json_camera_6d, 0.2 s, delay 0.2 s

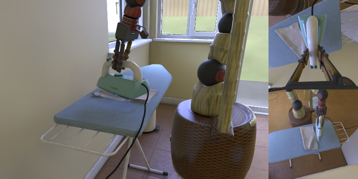R -60 -102 867, -24 84 48, -61 26 -75, 28. Camera 1254, 0 -94 -33
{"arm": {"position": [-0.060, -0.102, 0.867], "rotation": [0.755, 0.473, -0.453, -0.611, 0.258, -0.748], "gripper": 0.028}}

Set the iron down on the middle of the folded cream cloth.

{"arm": {"position": [-0.045, -0.136, 0.949], "rotation": [0.858, 0.424, -0.291, -0.437, 0.302, -0.847], "gripper": 0.000}}
